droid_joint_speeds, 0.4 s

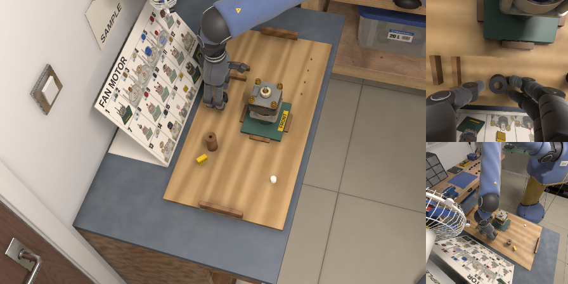R joints -27 121 -5 84 -57 30 50, 621 -858 43, 0 0 -100, 65 76 0, 45, tips 0 -35 177, 15 33 178, -15 33 178. Torso joints 574. Base. Camera 862 11 1330, -11 -49 -87, -92 37 -10

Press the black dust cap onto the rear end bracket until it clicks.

[-0.01, -0.01, 0.01, 0.00, 0.01, -0.01, 0.01, 0.70, 0.000, 0.000, 0.000, 0.000, 0.000, 0.000, 0.000, 0.000, 0.000, 0.000, 0.000, 0.000, 0.000]
